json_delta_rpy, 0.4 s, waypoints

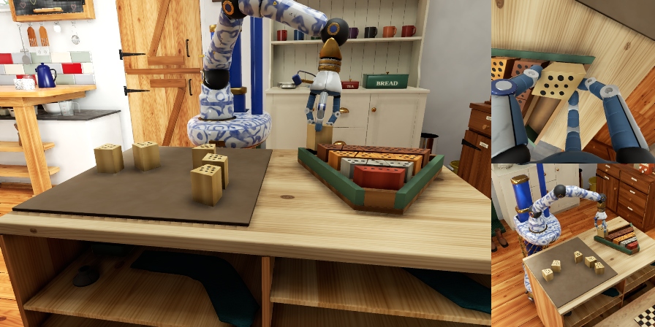R 434 390 114, 18 -12 -98, -98 11 -19, 42, tips 0 -58 147, 12 7 147, -12 8 147. Base. Camera 1320 327 285, -94 -16 -30, -16 99 -2

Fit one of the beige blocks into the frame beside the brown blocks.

{"arm": {"position": {"x": -0.4, "y": 1.4, "z": -6.6}, "rotation": {"roll": 0.1, "pitch": -0.5, "yaw": 0.1}, "grip": 0.19, "thumb": {"thumb_x": 0.0, "thumb_y": 17.0, "thumb_z": -1.1}, "index": {"index_x": -1.1, "index_y": -11.1, "index_z": -3.3}, "middle": {"middle_x": 1.1, "middle_y": -11.2, "middle_z": -3.3}}, "base": {"forward": 0.0, "left": -0.4, "turn_left": 0.0}}
